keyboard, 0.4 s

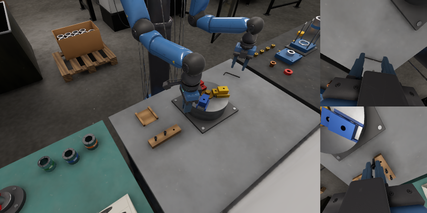R 108 575 478, 0 100 -1, 19 -1 -98, 12. L 426 597 793, 0 100 0, -89 0 45, 46. Base. Camera 715, -1 76 65, 100 1 0

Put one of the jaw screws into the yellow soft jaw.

R> d64 r41 w44 q19 x12
